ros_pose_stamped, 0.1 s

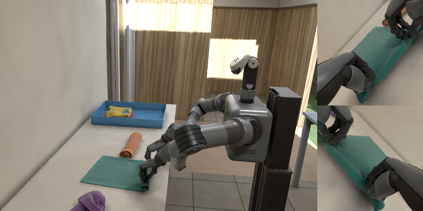R 489 -99 840, 7 -1 -100, 97 23 7, 1, tips 19 42 121, 25 60 125, 6 60 125, -13 54 121. L 491 71 841, 6 0 -100, -95 31 -6, 0, tips 17 -50 119, 24 -56 124, 6 -56 123, -13 -52 121. Base. Camera 332 1263 1605, 9 -95 -30, -99 -11 3
right_pose: {position: {x: 0.4888, y: -0.0989, z: 0.8396}, orientation: {x: 0.621, y: 0.783, z: 0.020, w: 0.031}}
right_gripper: {position: 0.0015}
right_thumb: {thumb_x: 0.0186, thumb_y: 0.0422, thumb_z: 0.1214}
right_index: {index_x: 0.0247, index_y: 0.0602, index_z: 0.1250}
right_middle: {middle_x: 0.0056, middle_y: 0.0602, middle_z: 0.1247}
right_ring: {ring_x: -0.0131, ring_y: 0.0535, ring_z: 0.1213}
left_pose: {position: {x: 0.4910, y: 0.0714, z: 0.8405}, orientation: {x: -0.586, y: 0.809, z: -0.019, w: 0.026}}
left_gripper: {position: 0.0000}
left_thumb: {thumb_x: 0.0166, thumb_y: -0.0503, thumb_z: 0.1189}
left_index: {index_x: 0.0243, index_y: -0.0557, index_z: 0.1241}
left_middle: {middle_x: 0.0056, middle_y: -0.0555, middle_z: 0.1229}
left_ring: {ring_x: -0.0130, ring_y: -0.0517, ring_z: 0.1213}
base: {forward: 0.0000, left: 0.0000, turn_left: 0.000}

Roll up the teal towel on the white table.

right_pose: {position: {x: 0.4935, y: -0.0988, z: 0.8464}, orientation: {x: 0.622, y: 0.783, z: -0.006, w: -0.009}}
right_gripper: {position: 0.0000}
right_thumb: {thumb_x: 0.0216, thumb_y: 0.0684, thumb_z: 0.1081}
right_index: {index_x: 0.0228, index_y: 0.0390, index_z: 0.1160}
right_middle: {middle_x: 0.0056, middle_y: 0.0482, middle_z: 0.1197}
right_ring: {ring_x: -0.0132, ring_y: 0.0526, ring_z: 0.1213}
left_pose: {position: {x: 0.4967, y: 0.0714, z: 0.8473}, orientation: {x: -0.587, y: 0.810, z: 0.010, w: -0.013}}
left_thumb: {thumb_x: 0.0209, thumb_y: -0.0687, thumb_z: 0.1086}
left_index: {index_x: 0.0223, index_y: -0.0382, index_z: 0.1160}
left_middle: {middle_x: 0.0056, middle_y: -0.0488, middle_z: 0.1201}
left_ring: {ring_x: -0.0130, ring_y: -0.0513, ring_z: 0.1213}
base: {forward: -0.0002, left: 0.0000, turn_left: 0.000}
